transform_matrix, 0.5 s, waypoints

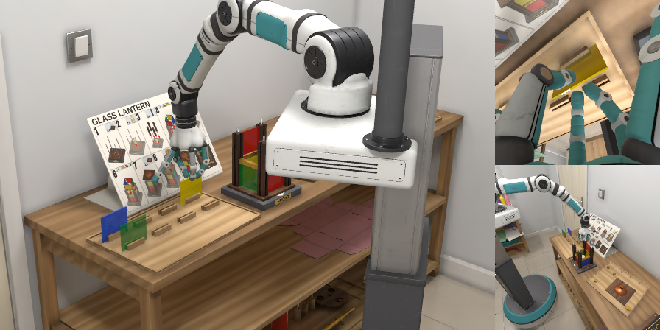R 522 -428 93, -8 4 -100, -90 42 9, 18, tips 0 -17 147, 110 -36 132, 10 13 146, -10 13 147, -112 -36 130. Base. Camera -107 1508 988, 21 -90 -39, -97 -24 1
matrix: -0.423 -0.902 -0.082 0.522 -0.906 0.421 0.040 -0.428 -0.002 0.091 -0.996 0.093; gripper: 0.018; thumb: 0.000 -0.017 0.147; index: 0.110 -0.036 0.132; middle: 0.010 0.013 0.146; ring: -0.010 0.013 0.147; little: -0.112 -0.036 0.130
base: 0.000 0.000 0.000

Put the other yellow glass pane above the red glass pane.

matrix: -0.423 -0.902 -0.081 0.523 -0.906 0.421 0.039 -0.428 -0.001 0.090 -0.996 0.070; gripper: 0.006; thumb: 0.000 -0.010 0.147; index: 0.114 -0.037 0.128; middle: 0.006 0.009 0.146; ring: -0.006 0.008 0.147; little: -0.113 -0.036 0.129
